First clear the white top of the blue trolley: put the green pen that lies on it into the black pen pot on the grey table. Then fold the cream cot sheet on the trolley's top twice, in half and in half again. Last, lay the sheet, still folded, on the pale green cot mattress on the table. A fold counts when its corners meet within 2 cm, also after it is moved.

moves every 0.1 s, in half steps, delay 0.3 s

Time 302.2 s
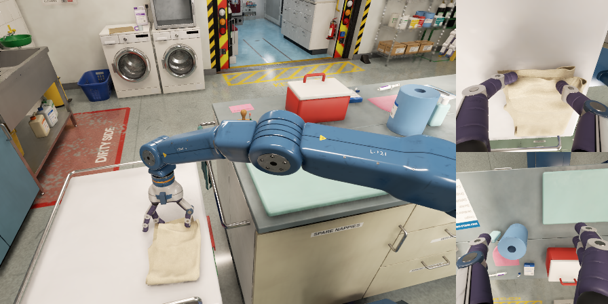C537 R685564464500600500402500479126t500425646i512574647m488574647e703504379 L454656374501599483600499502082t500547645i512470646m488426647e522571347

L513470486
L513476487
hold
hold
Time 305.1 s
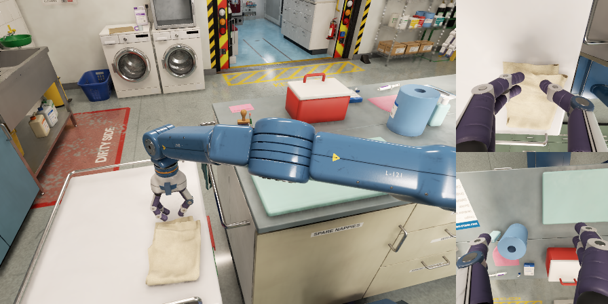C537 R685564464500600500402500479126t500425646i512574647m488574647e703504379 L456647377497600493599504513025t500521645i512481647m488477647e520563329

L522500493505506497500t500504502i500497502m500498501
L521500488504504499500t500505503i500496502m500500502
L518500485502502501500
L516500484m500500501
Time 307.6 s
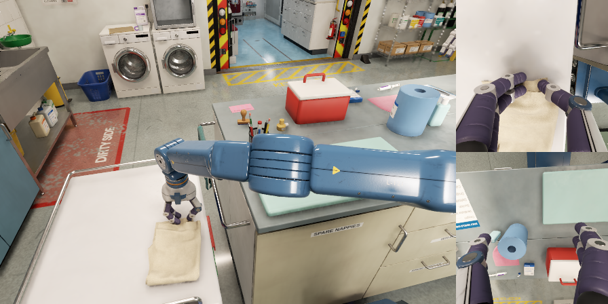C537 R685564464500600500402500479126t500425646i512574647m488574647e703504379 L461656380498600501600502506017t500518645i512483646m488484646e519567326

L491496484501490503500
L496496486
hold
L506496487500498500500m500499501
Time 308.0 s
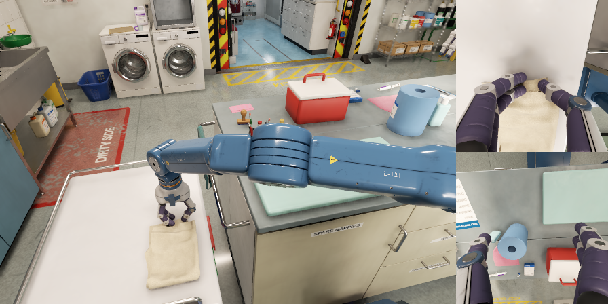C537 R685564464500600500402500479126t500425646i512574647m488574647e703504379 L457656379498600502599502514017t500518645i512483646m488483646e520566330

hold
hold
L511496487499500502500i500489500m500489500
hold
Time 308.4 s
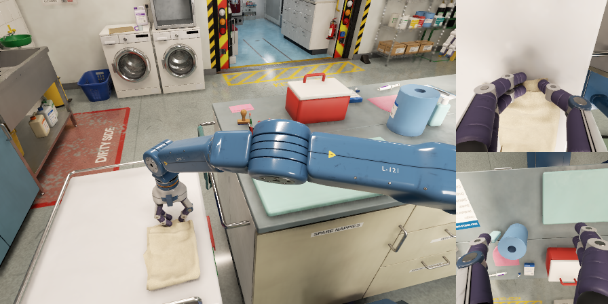C537 R685564464500600500402500479126t500425646i512574647m488574647e703504379 L455656379498600502599502516017t500518645i512483646m488483647e520566333

Li500489500m500489500
Li500490500m500490500
hold
Lm500494500
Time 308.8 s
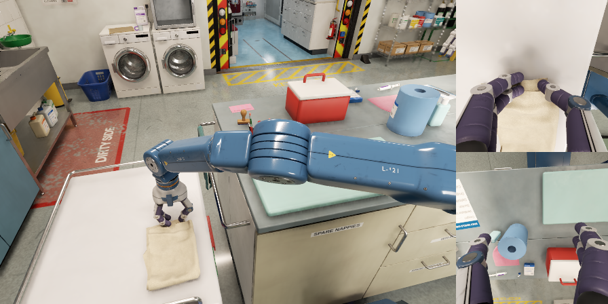C537 R685564464500600500402500479126t500425646i512574647m488574647e703504379 L455656379497600502599502516023t500517645i512477647m488478647e520566332

hold
hold
hold
L509488486
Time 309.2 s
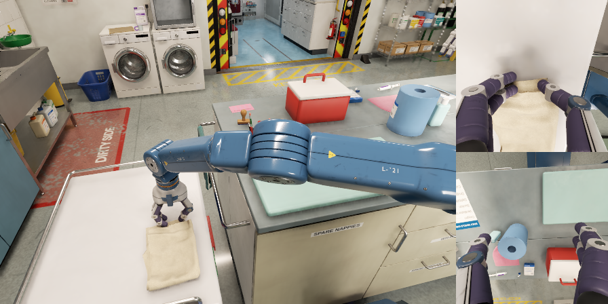C537 R685564464500600500402500479126t500425646i512574647m488574647e703504379 L455656379497600502599502516031t500517645i512468647m488469646e520566332

L509480486
L509474486
L511468485
L511474485
hold
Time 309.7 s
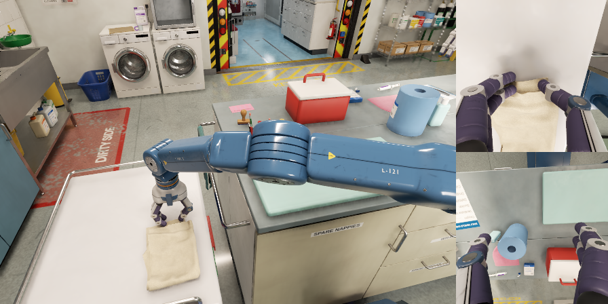C537 R685564464500600500402500479126t500425646i512574647m488574647e703504379 L455655379497600502599502516033t500518646i512467647m488468646e520566331

hold
hold
L506476481497496501500t500516500m500499500
L505462474494494504500
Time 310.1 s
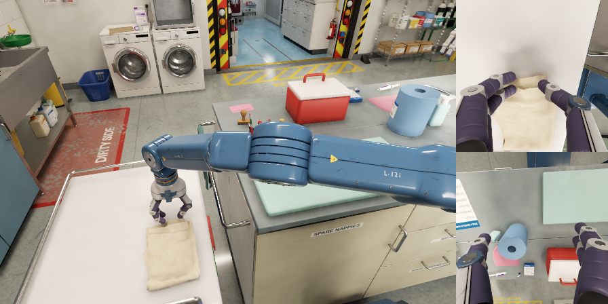C537 R685564464500600500402500479126t500425646i512574647m488574647e703504379 L455652379497600502599503516033t500518646i512467647m488468646e520565330

L498460468496494505500
L492466461497492501500
L488472460499492502500
L491476465499494502500
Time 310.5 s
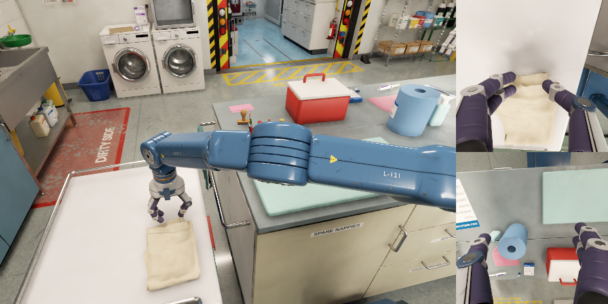C537 R685564464500600500402500479126t500425646i512574647m488574647e703504379 L454650378496600500598504518044t500528646i512467647m488467646e520565329

L499484472
L509488480
hold
hold
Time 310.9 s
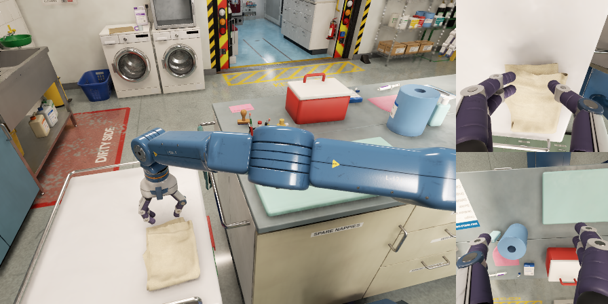C537 R685564464500600500402500479126t500425646i512574647m488574647e703504379 L450645373495600499597505523050t500534646i512467647m488467646e520565327

L517496493502502501500t500494500i500506500m500506500
L520500498503504499500t500487500i500512500m500512500
L521502501503504499500i500512500m500512500
L521500501503504499500i500511500m500511500
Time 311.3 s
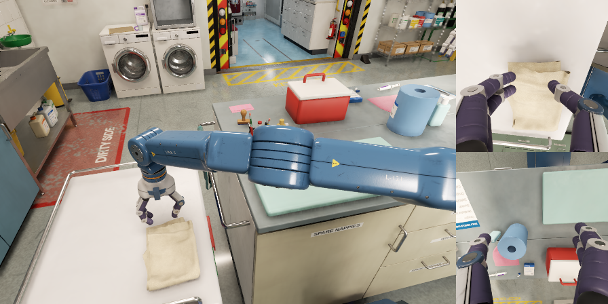C537 R685564464500600500402500479126t500425646i512574647m488574647e703504379 L449644372495600499597505523050t500534646i512467647m488467646e520565328

L523500501504504499500t500493498i500505499m500505499
L523500501504504499500t500497500i500504500m500504500
L521502501504504499500t500492498i500505499m500505499
L519502500502504501500t500486495i500511497m500510497
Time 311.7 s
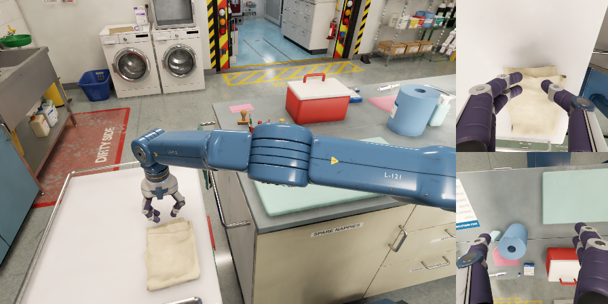C537 R685564464500600500402500479126t500425646i512574647m488574647e703504379 L451646375496600501598504520026t500522646i512479647m488478647e520565329

L520502498502504501500t500496499i500503499m500502499
L520502496503504499500t500505502i500498501m500498501
L517502493
L516502491t500506502
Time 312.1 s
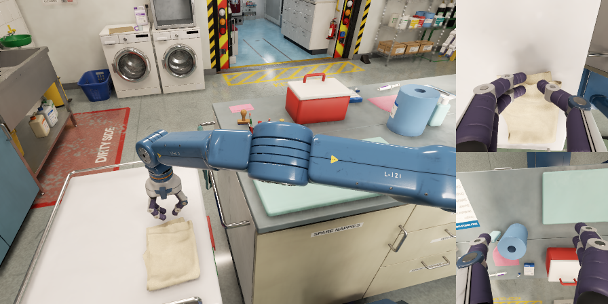C537 R685564464500600500402500479126t500425646i512574647m488574647e703504379 L453649379496600503599503516007t500511643i512487645m488487645e520565330

L515502488
L515502486i500499500
L514506484
L513508481
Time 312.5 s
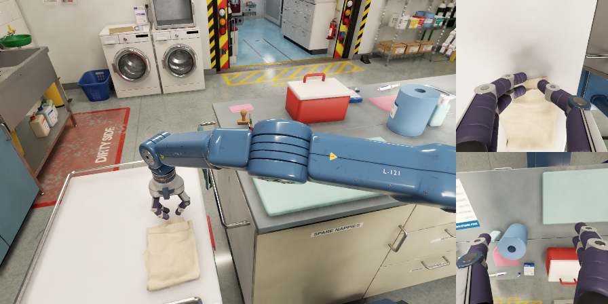C537 R685564464500600500402500479126t500425646i512574647m488574647e703504379 L454651381497600504599503515017t500518645i512484646m488483646e520565331

L513502473
L517494470
L515490474
hold
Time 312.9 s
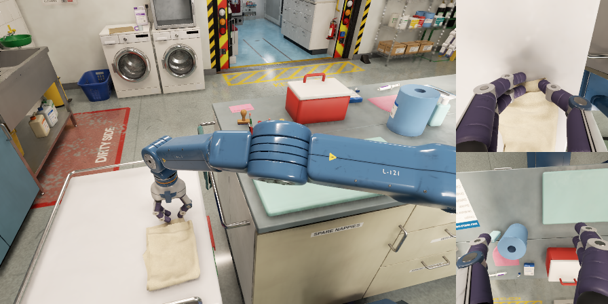C537 R685564464500600500402500479126t500425646i512574647m488574647e703504379 L455654380497600504599502515018t500518646i512483646m488483646e520566331

hold
hold
L513500486501496503500
L511506485503494503500
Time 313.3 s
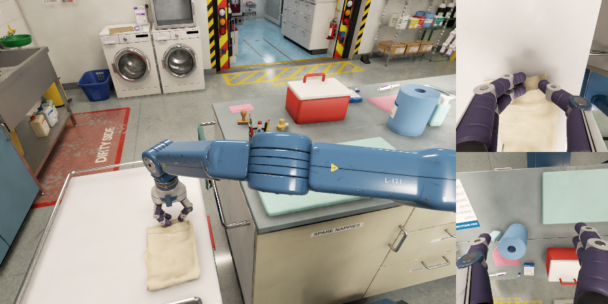C537 R685564464500600500402500479126t500425646i512574647m488574647e703504379 L455655378497600504599502515018t500518646i512483646m488483646e519567327

L511502485504494501500
hold
hold
L511494485m500499501
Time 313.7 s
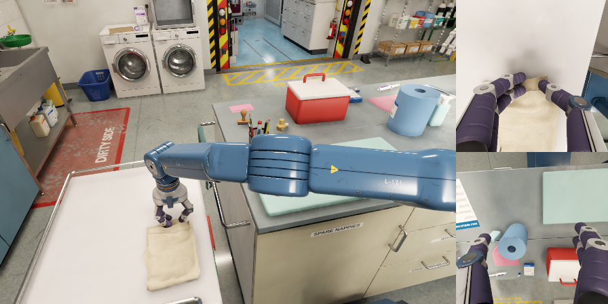C537 R685564464500600500402500479126t500425646i512574647m488574647e703504379 L455656378496600505598503518018t500518645i512483646m488483646e519568326

hold
Lm500498501
Li500491500m500491500
hold
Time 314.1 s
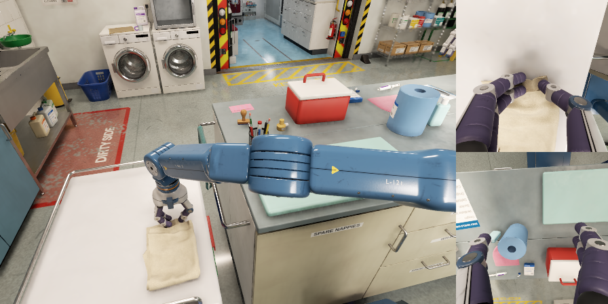C537 R685564464500600500402500479126t500425646i512574647m488574647e703504379 L455656378495600506598503518018t500518645i512483646m488483646e519568326

hold
hold
hold
hold
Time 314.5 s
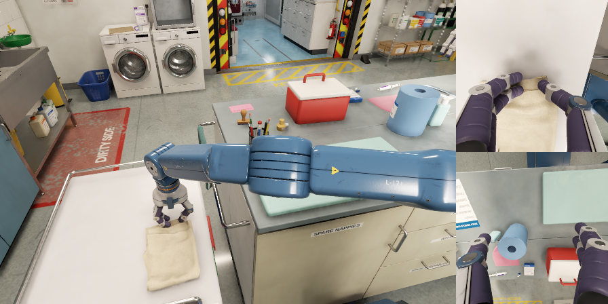C537 R685564464500600500402500479126t500425646i512574647m488574647e703504379 L455656378496600506598503518024t500518645i512475646m488477646e519568326

hold
hold
hold
Lt500502501
hold
hold
Li500487500m500485501
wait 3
Lm500495500
hold
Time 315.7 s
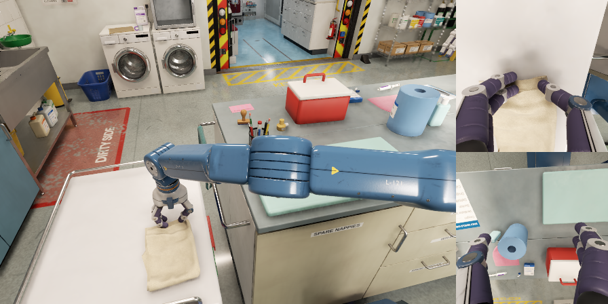C537 R685564464500600500402500479126t500425646i512574647m488574647e703504379 L455656378496600506598503519034t500517645i512464647m488467646e519568326

hold
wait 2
L511486485
L511480485
L511472485t500501500
